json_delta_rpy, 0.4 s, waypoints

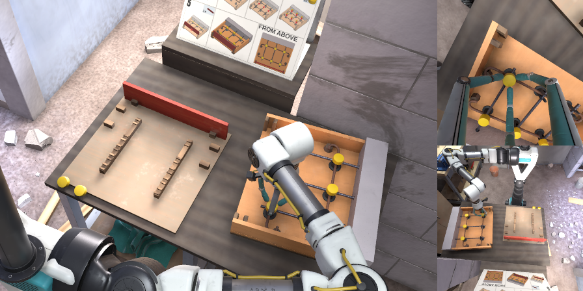R 479 -374 83, 0 0 -100, 100 7 0, 31, tips 0 -24 199, 18 11 200, -18 10 200. Base. Camera -187 -400 1243, 55 16 -82, 37 -93 6

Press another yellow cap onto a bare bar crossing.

{"arm": {"position": {"x": -5.6, "y": 68.6, "z": 46.9}, "rotation": {"roll": 0.2, "pitch": -0.1, "yaw": 6.4}, "grip": 0.26, "thumb": {"thumb_x": 0.0, "thumb_y": -5.5, "thumb_z": 1.0}, "index": {"index_x": 6.6, "index_y": 3.6, "index_z": 0.0}, "middle": {"middle_x": -6.5, "middle_y": 4.0, "middle_z": 0.0}}, "base": {"forward": -0.3, "left": 0.0, "turn_left": 0.0}}
